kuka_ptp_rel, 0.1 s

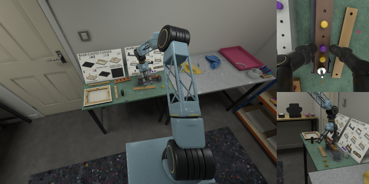R joints 7 61 19 76 -34 54 -160, 845 9 93, -7 -18 -98, -99 -9 9, 23, tips 0 -23 176, 30 116 164, 0 22 178, -30 116 164. Torso joints 607. Camera 14 193 955, 60 -8 -80, -14 -99 0

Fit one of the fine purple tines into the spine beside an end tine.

PTP_REL {A1 0.03, A2 -0.23, A3 0.06, A4 0.11, A5 0.04, A6 0.11, A7 -0.02}
GRIP(23.5)
SET_thumb({thumb_x 0.0, thumb_y 2.1, thumb_z 0.9})
SET_index({index_x 0.0, index_y 0.7, index_z -1.0})
SET_ring({ring_x 0.0, ring_y 2.4, ring_z -1.7})
